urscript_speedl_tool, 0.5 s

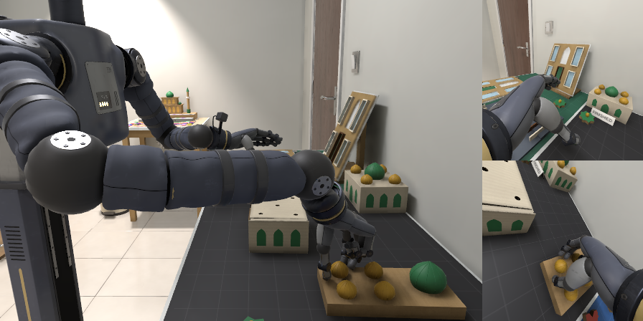R 167 341 567, -1 100 0, 79 0 62, 46, tips 15 16 124, 23 77 126, 7 77 125, -10 41 66, -21 39 59. L 86 239 1051, 79 58 -18, -48 41 -78, 96, tips 15 20 118, 21 -114 119, 4 -115 121, -13 -115 117, -29 -113 96. Base. Camera 378, 0 24 97, 100 2 0

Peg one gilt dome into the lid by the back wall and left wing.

speedl(in_tool([0.001, 0.000, 0.002, 0.00, 0.00, 0.00]), a=5) # right
rq_move(166) # right
set_thumb([0.000, 0.013, 0.000]) # right
set_index([0.000, -0.011, -0.002]) # right
set_middle([0.000, -0.013, 0.000]) # right
set_ring([0.000, 0.000, 0.000]) # right
set_little([0.000, 0.000, 0.000]) # right
speedl(in_tool([0.000, 0.000, 0.000, 0.00, 0.00, 0.00]), a=5) # left
rq_move(0) # left
set_thumb([0.000, 0.000, 0.000]) # left
set_index([0.000, 0.000, 0.000]) # left
set_middle([0.000, 0.000, 0.000]) # left
set_ring([0.000, 0.000, 0.000]) # left
set_little([0.000, 0.000, 0.000]) # left
set_base([0.000, 0.000, 0.000])
